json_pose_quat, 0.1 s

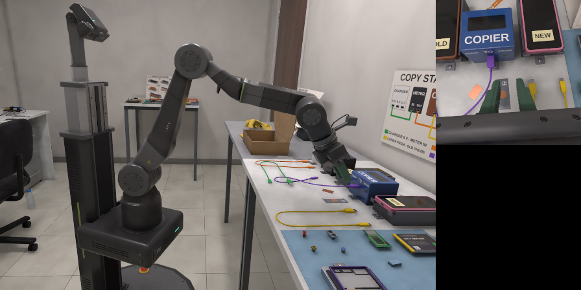R 714 74 90, 52 22 -82, 40 -92 0, 25. Base. Camera 596 -755 382, -31 91 -27, 94 33 4
{"arm": {"position": [0.714, 0.074, 0.090], "rotation": [0.059, -0.934, -0.195, -0.293], "gripper": 0.025}, "base": [0.000, 0.000, 0.000]}

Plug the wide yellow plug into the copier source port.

{"arm": {"position": [0.698, 0.034, 0.085], "rotation": [0.060, -0.933, -0.197, -0.295]}}
